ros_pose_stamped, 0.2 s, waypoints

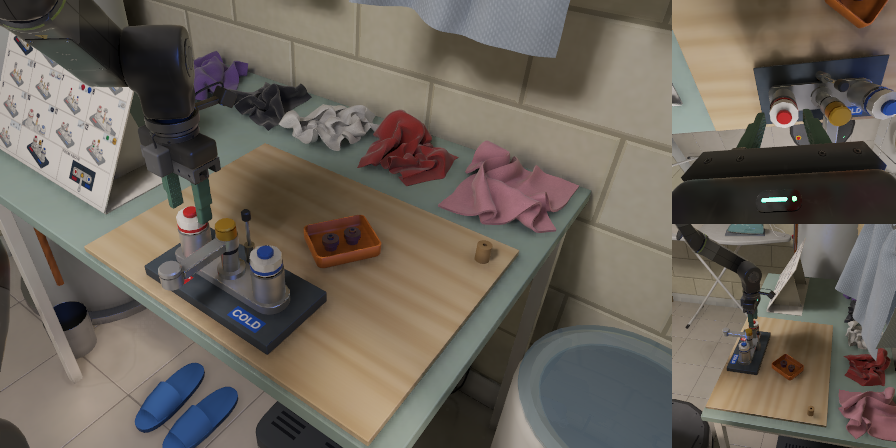R 478 316 133, 0 0 -100, 6 -100 0, 53. Base. Camera 119 -284 619, 59 52 -61, 66 -75 1
pose: {position: {x: 0.4783, y: 0.3158, z: 0.1328}, orientation: {x: 1.000, y: 0.031, z: 0.001, w: 0.001}}
gripper: {position: 0.0532}
base: {forward: 0.0000, left: 0.0000, turn_left: 0.000}

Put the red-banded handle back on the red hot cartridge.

pose: {position: {x: 0.4711, y: 0.3159, z: 0.1762}, orientation: {x: 1.000, y: 0.031, z: 0.000, w: 0.001}}
gripper: {position: 0.0932}
base: {forward: 0.0000, left: -0.0001, turn_left: 0.000}
